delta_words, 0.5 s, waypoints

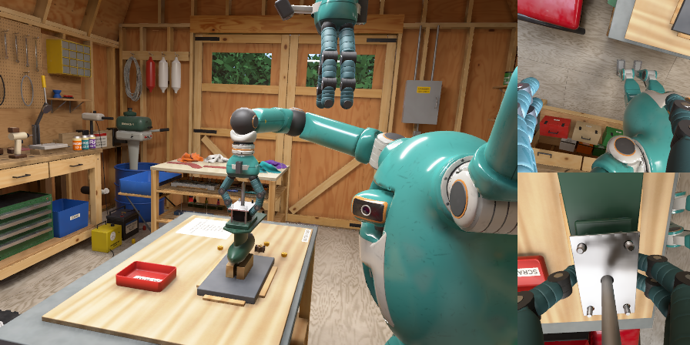R -33 272 987, 1 100 -2, 97 -2 -23, 46, tips 0 -31 144, 12 32 146, -12 33 146. L 99 -18 542, 0 100 0, 4 0 100, 126, tips 0 75 145, 12 -74 147, -12 -74 147. Base. Camera 485, 1 17 99, 100 -5 0

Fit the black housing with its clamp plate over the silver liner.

R left 1 up 10 tipaway 0 open 19t500487500i500511500m500511500 L up 1 tipaway 0 B500500500
